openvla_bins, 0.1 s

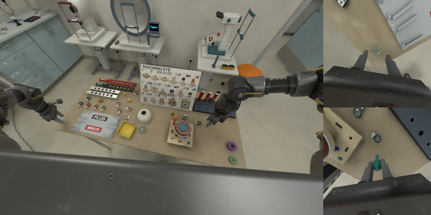R 302 90 662, 0 54 84, 74 -57 36, 22. L -705 80 761, 0 55 84, 49 73 -48, 50. Base. Camera 1581, 0 -55 -84

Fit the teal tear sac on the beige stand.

112 139 121 128 125 122 38 128 128 128 128 128 128 117 128 128 128
